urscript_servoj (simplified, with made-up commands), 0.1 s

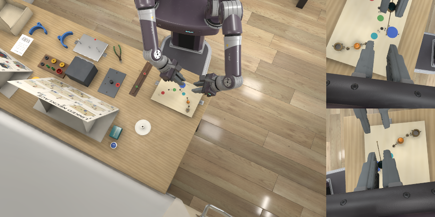R joints -23 13 38 79 -129 -42 -99, 454 109 918, 7 60 -80, 100 -9 2, 13. L joints 19 4 71 46 -141 -77 -125, 460 185 901, 0 -65 -76, -100 0 0, 25. Torso joints 598. Base. Camera 955 234 2109, -28 -14 -95, -28 96 -5
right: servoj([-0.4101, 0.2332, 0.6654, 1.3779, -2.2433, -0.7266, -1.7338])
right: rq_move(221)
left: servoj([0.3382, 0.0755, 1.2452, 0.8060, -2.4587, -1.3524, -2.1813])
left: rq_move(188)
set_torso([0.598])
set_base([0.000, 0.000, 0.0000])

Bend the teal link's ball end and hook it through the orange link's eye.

right: servoj([-0.4347, 0.2769, 0.6267, 1.3367, -2.2819, -0.7383, -1.6760])
right: rq_move(255)
left: servoj([0.3385, 0.0750, 1.2450, 0.8063, -2.4584, -1.3538, -2.1817])
set_base([0.000, 0.000, 0.0002])
